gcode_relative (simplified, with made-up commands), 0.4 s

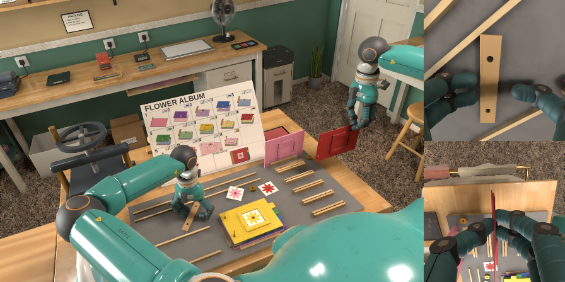R 444 -390 1084, 1 0 -100, -100 1 -1, 0, tips 0 -7 145, 12 7 146, -12 6 146. L 476 161 900, 1 1 -100, -65 -76 -2, 36, tips 0 27 130, 12 -26 131, -12 -26 130. Base. Camera -157 262 1638, 78 -23 -59, -35 -93 -10

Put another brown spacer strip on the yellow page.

T2 G91 G1 X-3.7 Y-3.1 Z-2.2 A0.0 B0.0 C0.0 S30.4
T2 M100 (thumb) 0.0 -3.2 -0.1
T2 M100 (index) 0.0 3.3 0.1
T2 M100 (middle) 0.0 3.3 0.1
